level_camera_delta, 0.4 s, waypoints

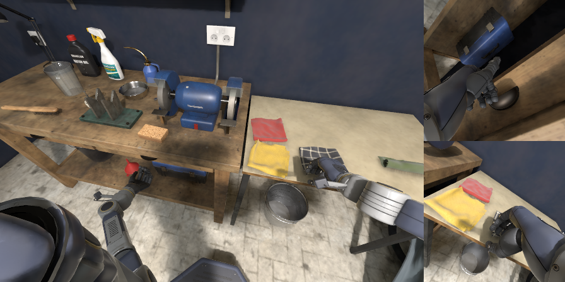R 343 517 302, -9 97 25, 20 -22 95, 24, tips 15 27 125, 21 66 126, 4 67 125, -13 66 121, -27 69 109. L -319 661 444, 24 -34 91, -9 -94 -33, 0, tips 64 -96 80, 19 -33 102, 6 -36 101, -10 -34 97, -23 -32 73. Base. Head 12 48. Camera 1408, 0 74 67, 100 0 0

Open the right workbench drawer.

R500500500500500500501t500500499i500501500m500501500l500500500 L501512508485494503500t500500500i500500500m499499500r500500500l500500500 E500500
